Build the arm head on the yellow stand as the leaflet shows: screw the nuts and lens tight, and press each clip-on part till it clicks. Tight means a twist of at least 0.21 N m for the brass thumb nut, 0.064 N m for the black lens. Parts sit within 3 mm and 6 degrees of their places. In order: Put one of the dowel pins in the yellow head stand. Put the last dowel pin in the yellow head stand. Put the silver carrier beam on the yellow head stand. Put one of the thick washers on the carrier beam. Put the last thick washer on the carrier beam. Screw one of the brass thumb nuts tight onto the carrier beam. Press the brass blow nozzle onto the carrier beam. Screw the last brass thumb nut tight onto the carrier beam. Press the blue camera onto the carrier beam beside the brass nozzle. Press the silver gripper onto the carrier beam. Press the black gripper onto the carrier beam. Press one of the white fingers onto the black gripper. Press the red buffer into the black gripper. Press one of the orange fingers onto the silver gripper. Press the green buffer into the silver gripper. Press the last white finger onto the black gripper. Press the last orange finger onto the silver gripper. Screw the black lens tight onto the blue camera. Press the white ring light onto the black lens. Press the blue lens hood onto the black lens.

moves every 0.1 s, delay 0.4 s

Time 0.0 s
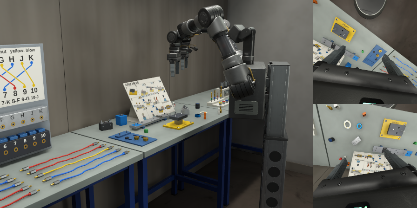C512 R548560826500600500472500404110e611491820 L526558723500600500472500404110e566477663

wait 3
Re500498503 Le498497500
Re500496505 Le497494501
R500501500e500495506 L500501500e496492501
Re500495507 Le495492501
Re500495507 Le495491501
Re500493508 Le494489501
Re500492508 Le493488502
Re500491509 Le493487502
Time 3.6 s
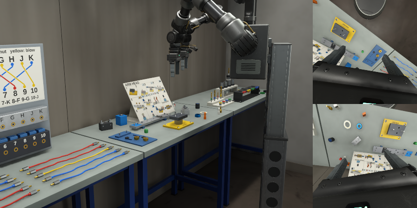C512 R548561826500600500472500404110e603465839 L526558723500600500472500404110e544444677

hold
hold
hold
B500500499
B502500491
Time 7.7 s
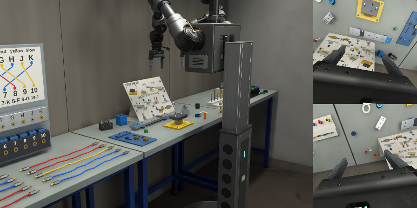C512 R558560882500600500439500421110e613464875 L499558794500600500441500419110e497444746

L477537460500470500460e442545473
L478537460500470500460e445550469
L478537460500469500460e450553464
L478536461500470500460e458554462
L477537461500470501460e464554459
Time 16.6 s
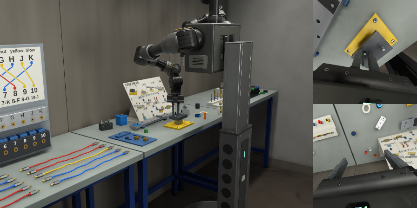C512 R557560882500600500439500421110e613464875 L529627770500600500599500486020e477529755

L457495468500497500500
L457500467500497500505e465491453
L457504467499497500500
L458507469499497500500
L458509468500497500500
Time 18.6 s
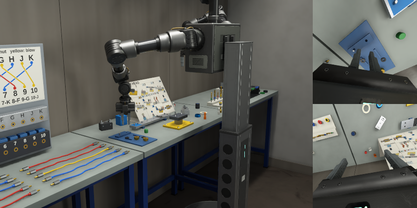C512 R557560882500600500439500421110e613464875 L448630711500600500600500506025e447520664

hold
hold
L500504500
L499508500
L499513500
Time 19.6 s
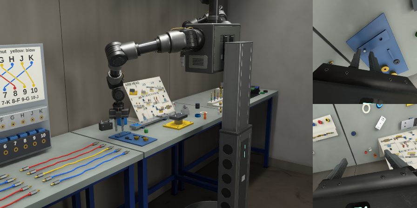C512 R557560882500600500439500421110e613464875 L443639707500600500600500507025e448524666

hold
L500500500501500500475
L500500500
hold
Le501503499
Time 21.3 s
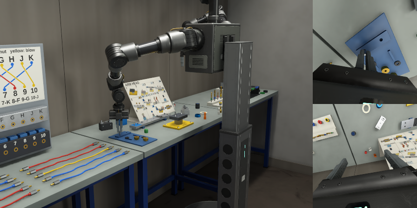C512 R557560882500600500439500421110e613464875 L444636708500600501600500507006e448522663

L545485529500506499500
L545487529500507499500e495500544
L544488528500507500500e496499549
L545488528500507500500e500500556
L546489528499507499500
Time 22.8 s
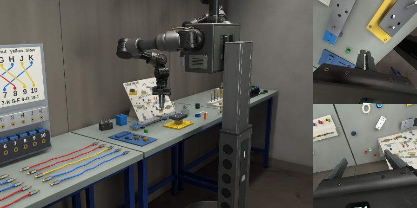C512 R557560882500600500439500421110e613464875 L511611749500600500596500473006e460517739

L529528518501504499500e528528518
L516527510501503499500
L506520503
L500511500
hold
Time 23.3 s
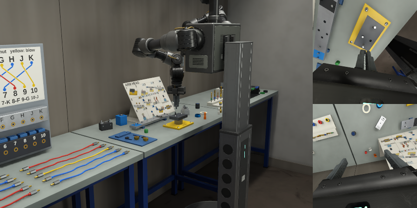C512 R557561882500600500439500421110e613464875 L533617763499600499593500463006e480524759

hold
hold
L500503500
L500506500
L500506500
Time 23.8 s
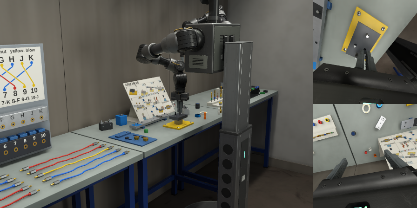C512 R557560882500600500439500421110e613464875 L536624765500600500592500461006e481529759

L500504500
L500504500
L500504500
hold
hold
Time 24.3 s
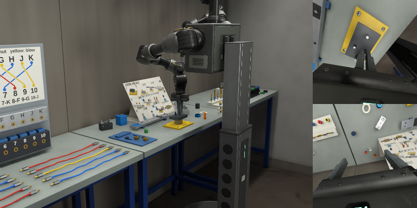C512 R557560882500600500439500421110e613464875 L536626765500600500592500461006e481531759

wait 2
R501499501
R503497502500501500500
R506496504500502501500
R508494505500502501500e511496499
R510493507500502501500e511493497
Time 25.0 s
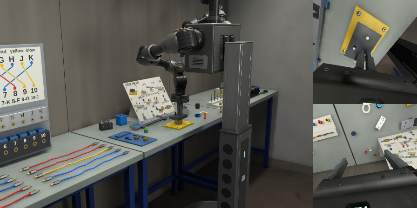C512 R557560882500600500439500421110e613464875 L536627765500600500592500461006e482532758

R512491508500503502500e516493497
R514490508500504502500e520495497
R516489508500505502500e522495496
R518489509500505503500e525496496
R520488509499505504500e528496495
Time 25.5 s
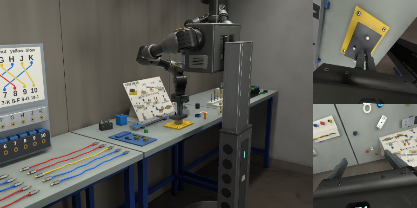C512 R562557886498600500436498423110e619461874 L536627765500600500592500461006e482531758

R522489508498505504500e530497494
R522490506498505504500e530499494
R522490505498506505500e532502493
R521492504497506506500e533504493
R521494502496505507500e534507493
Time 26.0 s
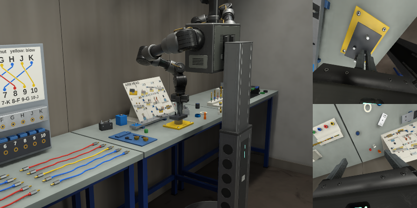C512 R571551890491600499429493429110e633460871 L536627765500600500592500461006e482531758

R520496499495505507500e534510493
R518498496494504508500e534514493
R515500494494504509500e533517493
R512502493493503509500e531520494
R509505491493502509500e528524495
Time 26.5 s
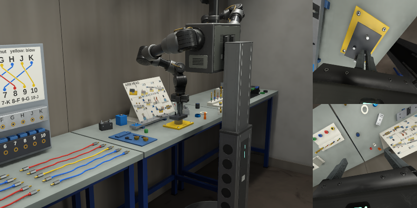C512 R583547892479598494424480438110e651463868 L536627765500600500592500461006e482531758

R506508490493502509500e526527496
R503510490492502509500e523531498
R501513490492502509500
R498517490493502507500e514533501
R495519490493502506500e508534503
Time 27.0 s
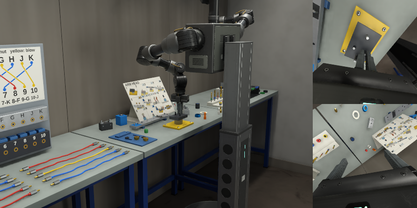C512 R589549888462591484426460445110e667474864 L536627765500600500592500461006e482531758

R492521490493502505500e505535504
R488522489493501504500e499534506
R484521487494499503500e493533509
R481520486495497502500e489531512
R477517485495496501500
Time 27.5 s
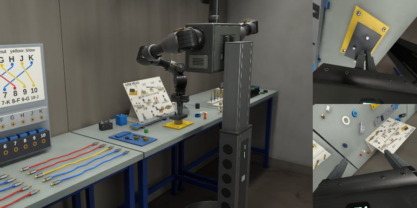C512 R587558882450582474431444455110e674492865 L536627765500600500592500461006e482531758

R476517484496495500500
R474514484497494500500e478521513
R474511485498494500500e476511514
R474508485500493499500e473506514
R476507486501492497500e470504513
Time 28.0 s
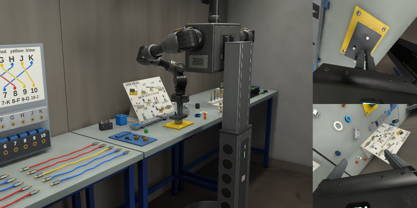C512 R576569875449578463435437457110e667509871 L536627765500600500592500461006e482531758

R477506487503492496500e468500514
R478504490504492496500e467496514
R481503491505492495500e468491511
R484502493506492494500e467488511
R485500495507492494500e467485509
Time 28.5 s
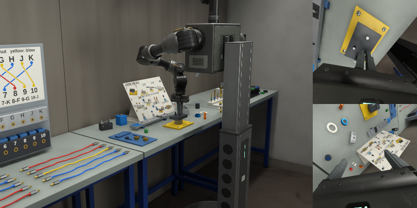C512 R563573868457579457439439449110e652512878 L536627765500600500592500461006e482532758

R487499498507493494500e469483507
R490498500508494493500e470478505
R492497502509494493500e472476504
R494495505510495493500e472475501
R496494508510496493500e476474500
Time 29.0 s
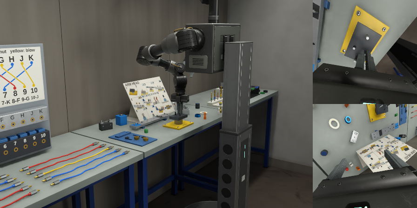C512 R555574865472588461442452434110e635506883 L536627765500600500592500461006e482531758

R498493510510497493500e478473498
R500491511510497494500e482474497
R501491512510498494500e484474496
R502490513509499495500e487475495
R503490513509499495500e488476494
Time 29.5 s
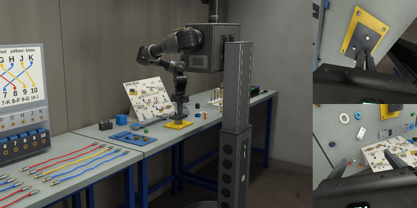C512 R552572868486596475443472423110e622492884 L536627765500600500592500461006e482532758

R503490512508499496500e490480494
R503491511507500496500e492483495
R503491510506500497500e493485495
R503493509506500497500e495487496
R502494507505500498500e496489496
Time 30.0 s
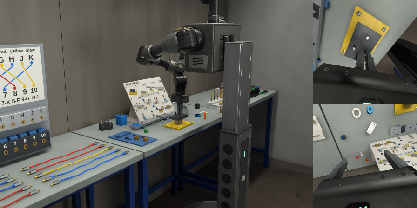C512 R553566876496600492444491418110e615480881 L536627765500600500592500461006e482532758

R502495505
R501497502501500499500
R501499501
hold
hold
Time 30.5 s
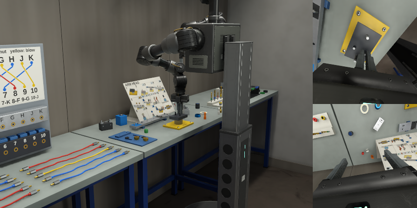C512 R554563879500600499443499418110e613474879 L536627765500600500592500461006e482532758

hold
L500503499
L500506499
L500506500
L500503500500500500514
L500501500
hold
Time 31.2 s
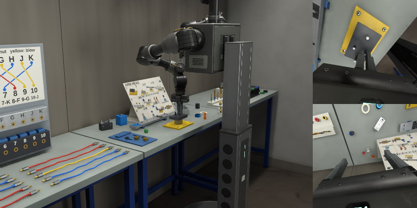C512 R555563880500600500443500418110e612474879 L536628765500600500592500461006e482533758

hold
R499500499500500500460 L500499500
R496504494500498500460 L500493500
R492508487500494500460 L499484499
R485516476500489500500 L495471496500499500500
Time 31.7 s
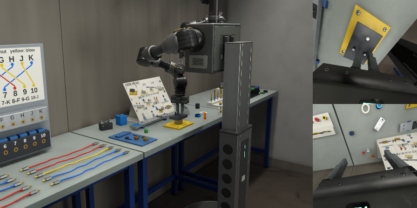C512 R555563880500600500443500418110e612474879 L536629765500600500592500461020e482533758

R478522467500486500500 L489461492500497500500
R474525461500483501500e463507496 L479461484500495500500
R472527458500482501500e458508493 L468468476500493500500
R472527458500482500462e455511491 L461480468499491500500
R472527458500482500500e454514489 L460490465499490500521
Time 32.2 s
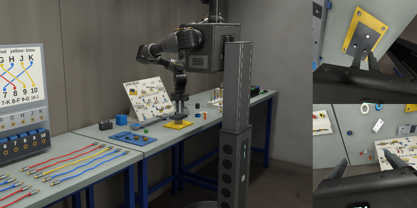C512 R549569871500600500455500411110e604476879 L534618764500600500593500463020e479524758

R472527458500481501500e453517486 L460498462500489500500
R473527459500482501500e455517484 L462503461500489500500
R473527459499482501500e455518480 L464507460500489500500
R474527460500482500500 L466509459499490500500
R474527459500482500500 L468511457499490500500e478506433
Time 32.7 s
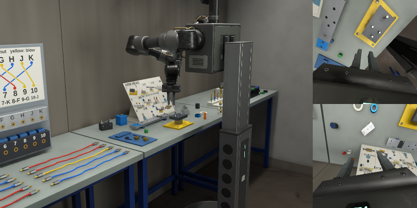C512 R534584849500600500487500401068e580482874 L515609748500600501598500478024e460515740

R473527459500482501500 L469512456500490500500e482505426
R473527459500482501500 L471512456500490501500
R474527459500482500500 L473512455500490500500e497511415
R474527459500482500500 L474512454500490500500e504512407
R473527459500482501500 L475513452500490500500e512506411
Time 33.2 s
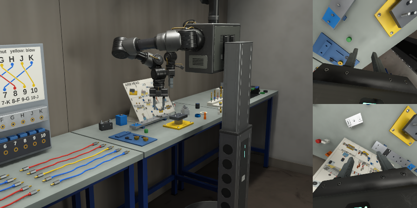C512 R521597830500600500517500402068e556493861 L498613728500600500600500496041e446518704

R473526458500481501500 L479512453500490501500
R474527459500481501500 L482510457500491501500
R474527461500482501500 L487507468500493500500
R474527461500483501500e483536460 L492505480500496500500
R474528463500483500500e489542461 L497502491500498500500
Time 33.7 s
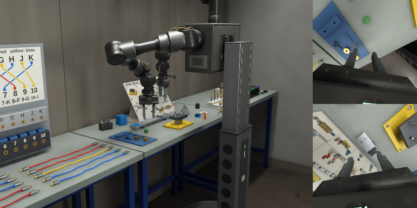C512 R506612808500600500549500413068e538505841 L484620704500600500599500514041e449521660

R478529467500485500500e494544463 L499500498
R485525477500490501500e498536472
R493518489500495501500e502525486
R498509497e502512496
R500503500e501504500
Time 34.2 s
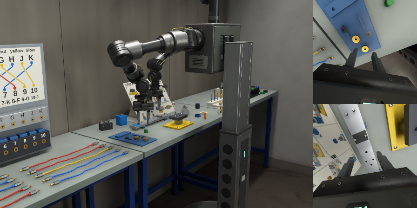C512 R492626787500600500574500433068e529524819 L479622691500600500597500523041e454520645

Re500500501
hold
R500501500
R499505500
R499511501e503513496
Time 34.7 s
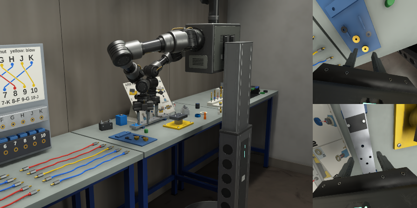C512 R489633782500600500579500439068e530531815 L479622692500600500597500523041e454520645

R500519501e505522494
R501524501e506525492
R500521500e505520491
R500513500e504513495 L500500500
Re502507498
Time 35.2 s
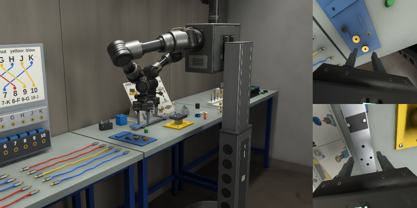C512 R489637783500600500579500439068e531536814 L479622692500600500597500523041e454520645

hold
R500500501
R500500501500499500460
R500500501500499500460
R500500500500500500460
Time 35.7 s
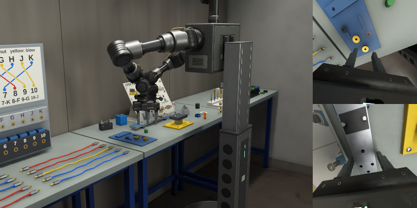C512 R489644782500600500579500439068e532542811 L479623692500600500597500523041e454520645

hold
R500500500500500500460
R500500500500500500490
R500500500500500500490
R500500500500500500490
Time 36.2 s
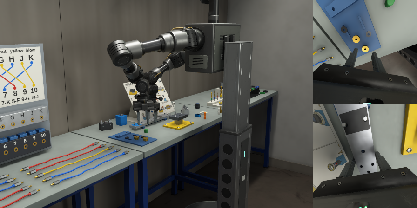C512 R489644783500600500579500439055e532542811 L479623692500600500597500523041e454520645

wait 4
R501493500
R504484499
R515472497
R528463493
R539462492
R544465490e503480526
R547469489e499474518
